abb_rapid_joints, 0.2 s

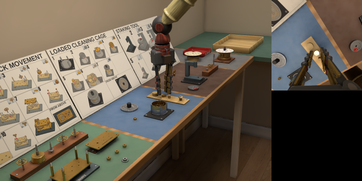R joints 1 53 -4 88 0 44 -135, 725 -16 38, 0 0 -100, -73 -68 0, 29. Torso joints 266. Base. Camera 368 1272 562, 33 -87 -37, -94 -33 -5
MoveAbsJ [1.4,52.8,-4.2,87.7,0.2,43.6,-134.8], vmax, fine, tool0;
g_MoveTo 28.6;
Set_torso [266.3];
Set_base [0.0,0.0,0.0];

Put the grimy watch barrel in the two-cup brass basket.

MoveAbsJ [1.2,53.3,-3.9,87.5,-0.5,42.9,-134.5], vmax, fine, tool0;
Set_base [0.0,0.1,0.0];
